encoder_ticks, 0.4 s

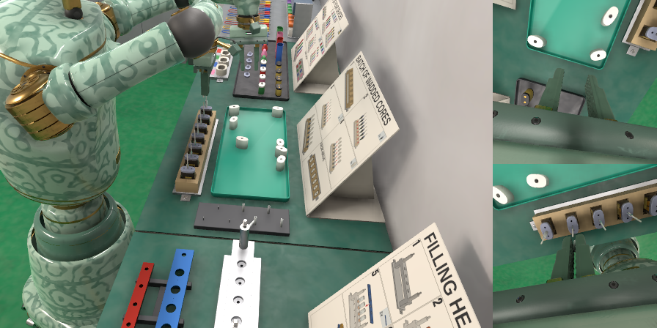R joints 129 -7 -102 89 145 -93 126, 405 103 152, -1 -2 -100, -15 -99 2, 5. L joints 112 49 -86 99 -118 112 -81, 542 233 170, 7 -12 -99, -99 8 -8, 30. Torso joints 228. Base. Camera 411 -941 678, 10 79 -60, 100 -8 5
3512,1973,890,3062,3696,986,3486,5,3327,2605,1066,3170,708,3322,1129,30,228,0,0,2048

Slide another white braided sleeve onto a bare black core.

3510,1963,892,3051,3693,989,3485,7,3327,2605,1067,3171,708,3322,1129,30,228,0,0,2048
